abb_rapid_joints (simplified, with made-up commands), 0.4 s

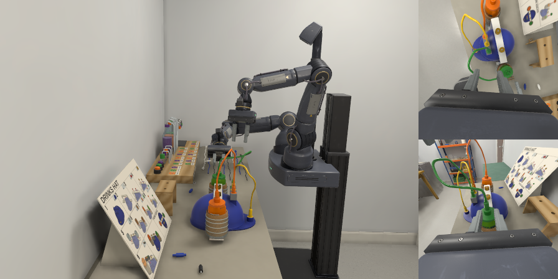R joints 1 97 72 78 -70 21 -29, 452 331 190, 0 95 -31, 100 0 0, 26. L joints -55 -6 -65 102 -42 73 71, 365 429 325, 8 26 -96, 95 -31 0, 40. Torso joints 528. Base. Camera 427 1903 648, 4 -98 -22, -100 -5 2
T_ROB_R: MoveAbsJ [0.5,97.2,71.7,78.1,-70.2,20.8,-28.9], v10, fine, tool0;
T_ROB_R: g_MoveTo 26.3;
T_ROB_L: MoveAbsJ [-55.4,-6.1,-64.8,102.2,-41.6,72.5,71.3], v10, fine, tool0;
T_ROB_L: g_MoveTo 40.1;
Set_torso [528.0];
Set_base [0.0,0.0,0.0];

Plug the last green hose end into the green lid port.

T_ROB_R: MoveAbsJ [9.3,90.3,73.7,88.6,-69.5,23.6,-25.7], v200, fine, tool0;
T_ROB_R: g_MoveTo 40.2;
T_ROB_L: MoveAbsJ [-55.3,-11.4,-57.6,102.8,-45.7,79.7,75.8], v80, fine, tool0;
